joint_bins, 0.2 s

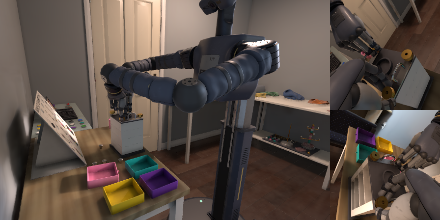R joints 67 73 -77 120 96 -51 -28, 427 -219 194, 0 0 -100, 37 93 0, 19, tips 15 30 124, 23 64 125, 7 64 125, -10 41 57, -22 41 52. L joints 69 10 -71 76 95 -75 -52, 492 -87 193, 0 0 -100, 37 93 0, 21, tips 17 -28 125, 24 -64 125, 6 -64 125, -10 -40 66, -22 -39 60. Torso joints 758. Base. Camera 649 680 437, -41 -87 -26, -91 42 3

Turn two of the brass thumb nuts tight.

136 119 123 111 161 111 69 61 128 125 128 128 131 128 128 131 128 128 128 128 128 128 128 129 141 120 153 109 155 184 64 128 130 128 128 125 128 128 125 128 128 128 128 128 128 128 128 128 128 128
